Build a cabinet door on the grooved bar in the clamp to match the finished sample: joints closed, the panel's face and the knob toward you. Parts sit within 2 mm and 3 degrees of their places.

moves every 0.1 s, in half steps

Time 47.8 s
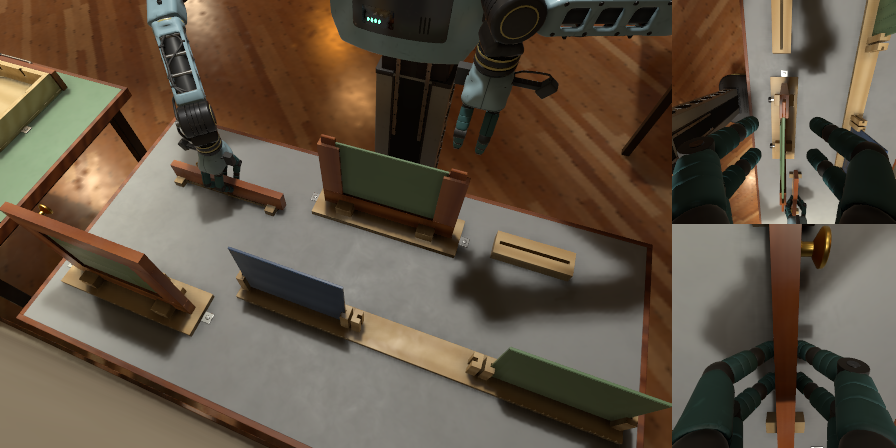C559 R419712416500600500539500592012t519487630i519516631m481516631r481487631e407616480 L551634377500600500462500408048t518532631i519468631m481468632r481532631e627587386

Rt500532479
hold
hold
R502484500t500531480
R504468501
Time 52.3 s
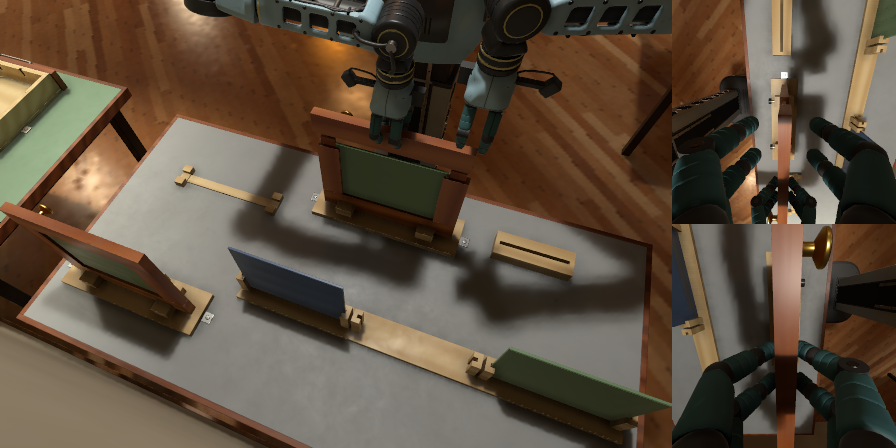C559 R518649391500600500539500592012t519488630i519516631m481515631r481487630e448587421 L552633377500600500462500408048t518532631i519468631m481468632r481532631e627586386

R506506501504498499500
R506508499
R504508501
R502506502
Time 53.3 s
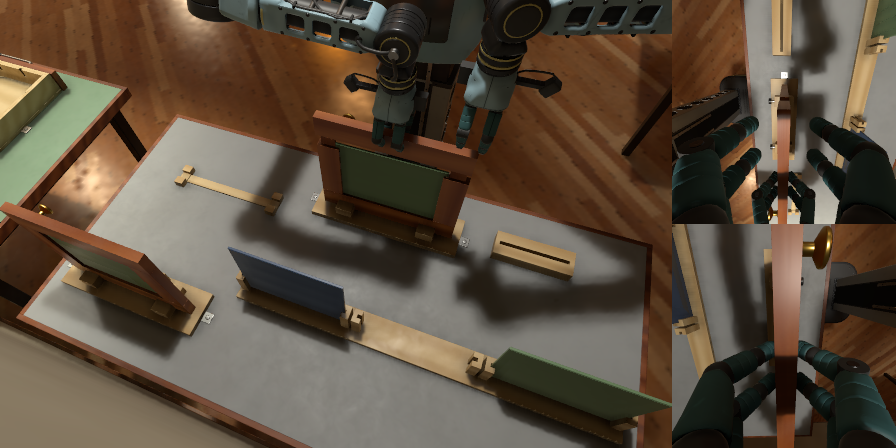C559 R519651390500600502538498592012t519488630i519516631m481515631r481487630e449589420 L552633377500600500462500408048t518532631i519468631m481468632r481532631e627586386

R498508502
R497510503
R497512503
R499514504
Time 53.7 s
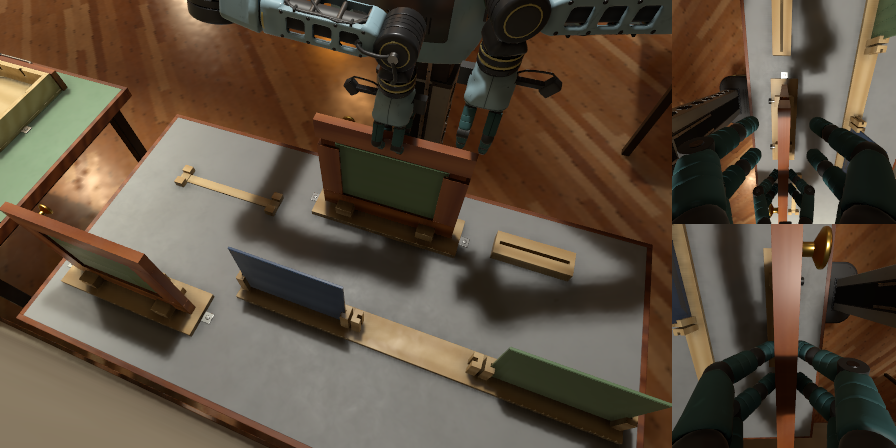C559 R519653390500600502538498592012t519488630i519516631m481515631r481487630e449590420 L552633377500600500462500408048t518532631i519468631m481468632r481532631e627586386

R500514502
R500514502
R497512503
R497512503
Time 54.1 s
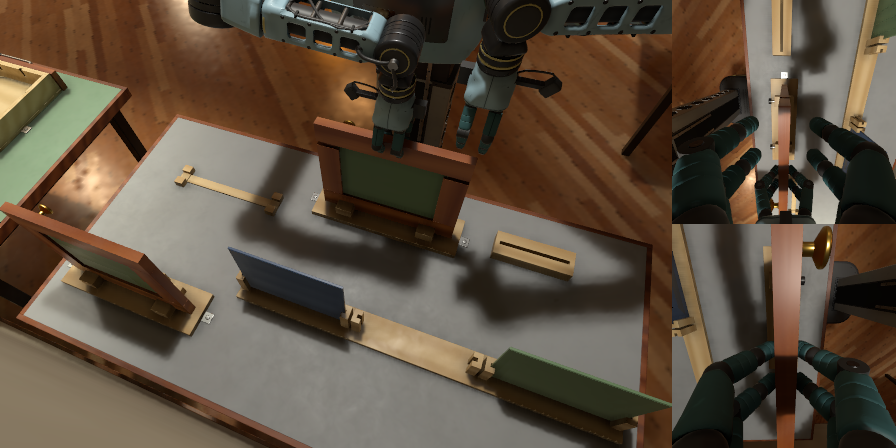C559 R519655390500600502538498592012t519488630i519516631m481515631r481487630e449591420 L552633377500600500462500408048t518532631i519468631m481468632r481532631e627586386

R497512503
R499514504
R500514502
R500510502
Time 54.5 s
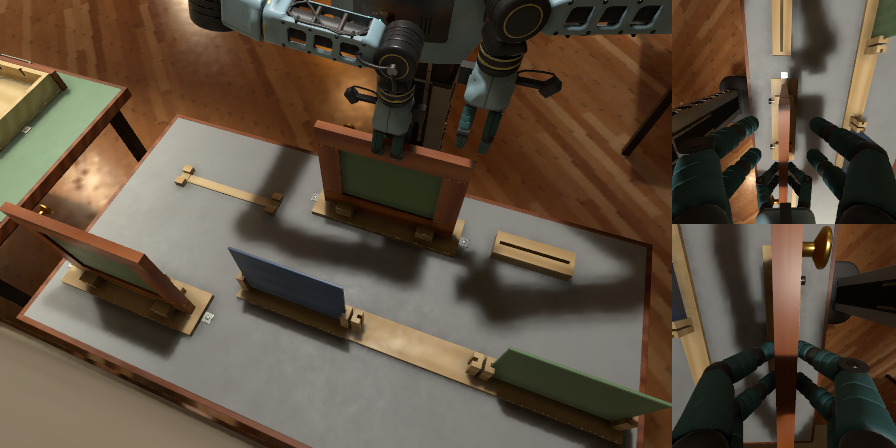C559 R519658390500600502538498592012t519488630i519516631m481515631r481487630e449592419 L552633377500600500462500408048t518532631i519468631m481468632r481532631e627586386

hold
R499498504
hold
hold
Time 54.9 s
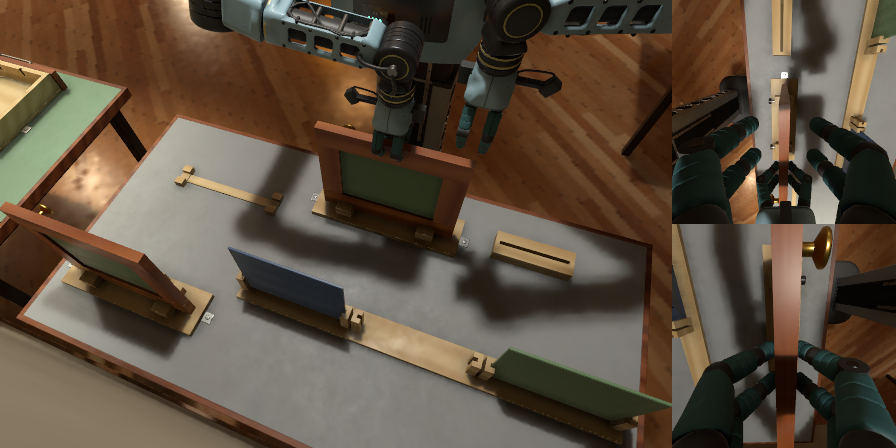C559 R519658390500600502538498592012t519488630i519516631m481515631r481487630e449592419 L552633377500600500462500408048t518532631i519468631m481468632r481532631e627586386

hold
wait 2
R500500502t500520490i500468481m500468482r500529484
R498502502t500504499i500494498m500494498r500505498
R498500502t500498500i500502500m500502500r500498500
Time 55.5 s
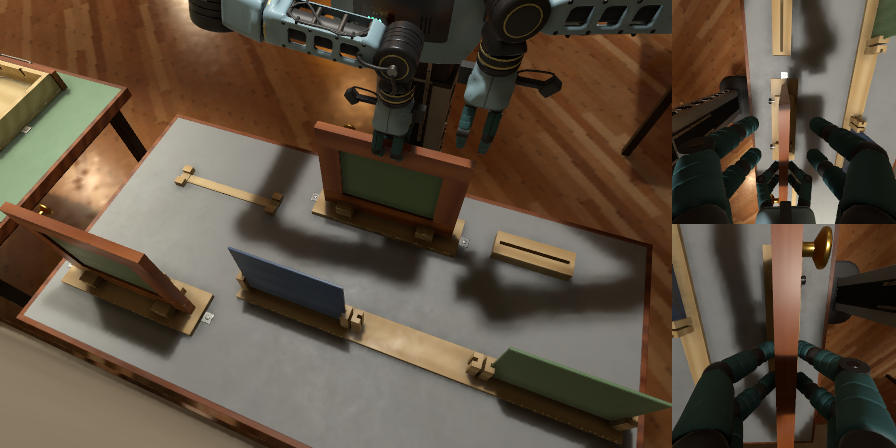C559 R519658390500600502538498592013t519487630i519516631m481516631r481487631e449592419 L552633377500600500462500408048t518532631i519468631m481468632r481532631e627586386

R499498504t500496500i500504500m500504500r500496500
R499488504t500492500i500507500m500507500r500491500
R499474504t500477500i500521499m500521499r500477499
R495448503t500478501i500519500m500520500r500478500
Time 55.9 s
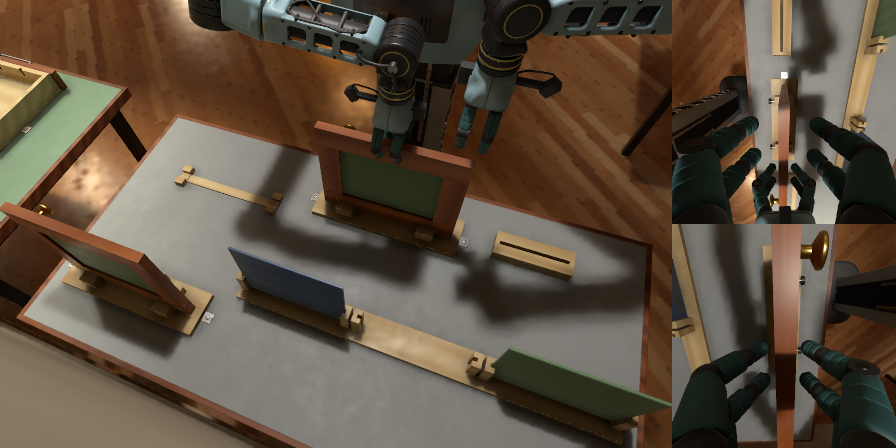C559 R519655390500600502538498592040t519472631i519529631m481528631r481473631e449592419 L552633377500600501462500408048t518532631i519468631m481468632r481532631e627586386

R489424506t500484500i500514500m500514500r500484500
R473406513t500494500
R457396519t500499500e464458535
R448404526e457460540
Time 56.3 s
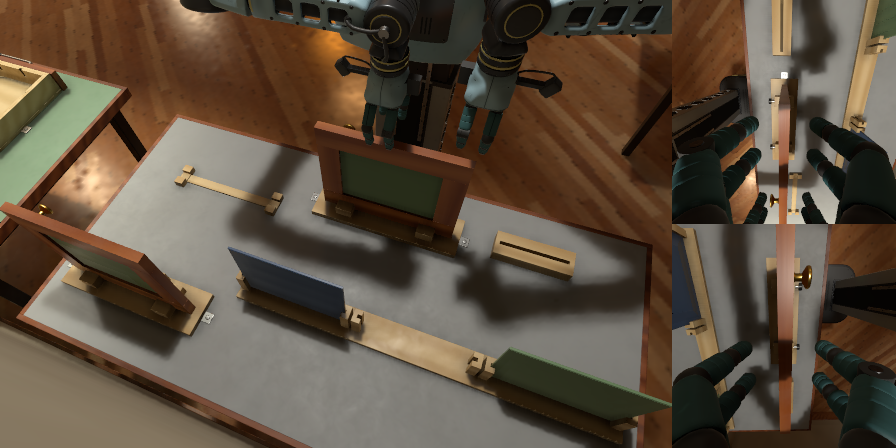C559 R515641392501600501538499592060t519462631i519538631m481538631r481462631e446587423 L552633377500600501462500408048t518532631i519468631m481468632r481532631e627586386

R446416525
R455438521
R468458516
R481476510
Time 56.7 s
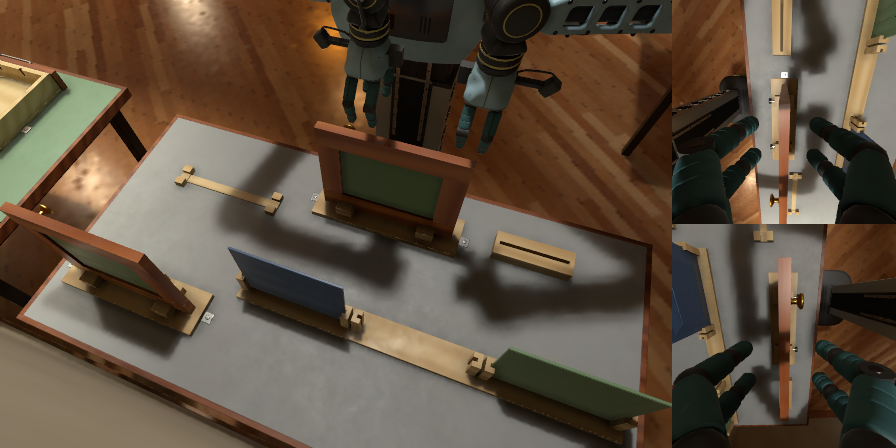C559 R508631395501600501538499592060t519462631i519538631m481538631r481462631e440582428 L552633377500600500462500408048t518532631i519468631m481468632r481532631e627586386

hold
hold
hold
hold
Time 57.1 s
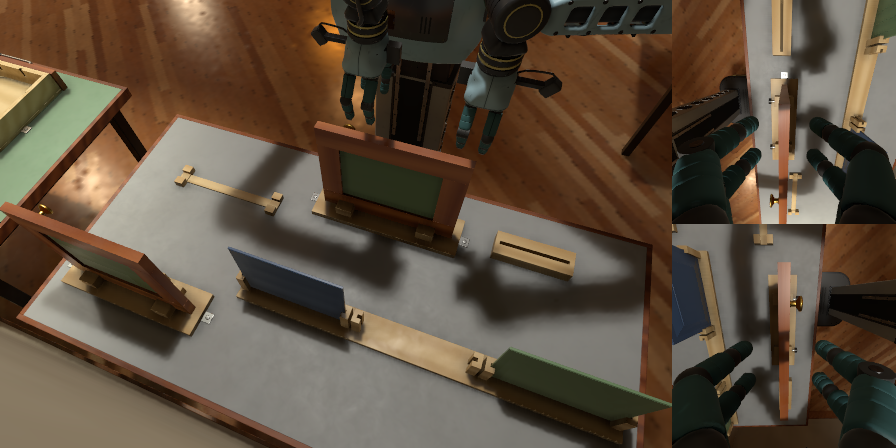C559 R507630395500600502538498592060t519462631i519538631m481538631r481462631e439582429 L552633377500600500462500408048t518532631i519468631m481468632r481532631e627586386

hold
hold
hold
hold
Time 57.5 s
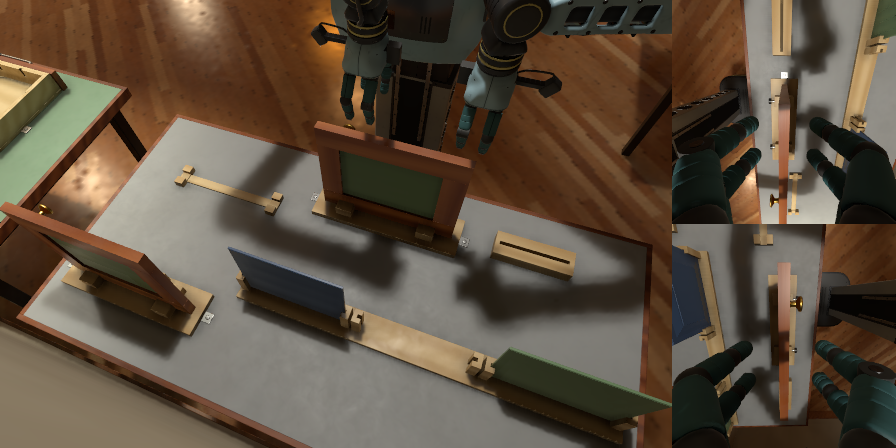C559 R507630395500600502538498592060t519462631i519538631m481538631r481462631e439582429 L552633377500600500462500408048t518532631i519468631m481468632r481532631e627586386

done
